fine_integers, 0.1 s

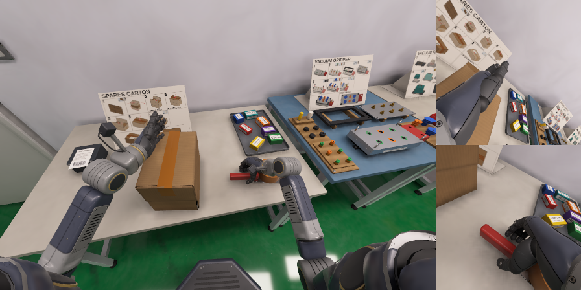R 487 -149 793, -6 27 -96, 98 22 0, 51, tips 15 13 125, 21 79 126, 4 79 125, -12 79 121, -27 81 110. L 516 117 1066, 46 -88 -10, -86 -47 18, 28, tips 55 -104 74, 27 -143 97, 4 -150 106, -18 -144 97, -40 -123 85. Base. Head -3 47. Camera 112 -4 1408, 68 -4 -73, -5 -100 0
48690,-14908,79265,-18170,-22740,-2514,5060,1510,1346,12460,2116,7918,12561,366,7895,12486,-1239,7914,12129,-2714,8105,10953,51564,11749,106567,16843,-8225,13624,2794,5524,-10380,7425,2666,-14339,9699,439,-15009,10626,-1757,-14432,9732,-4030,-12314,8459,0,0,0,-524,8196

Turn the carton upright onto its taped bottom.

48683,-14892,79884,-18170,-22738,-2513,5078,1527,1356,12469,2066,7914,12567,363,7907,12527,-1235,7863,12139,-2735,8080,10974,51559,11762,106566,16842,-8224,13624,2807,5602,-10394,7416,2690,-14298,9735,439,-15312,10223,-1760,-14433,9728,-4031,-12304,8470,0,1,-3,-531,8192
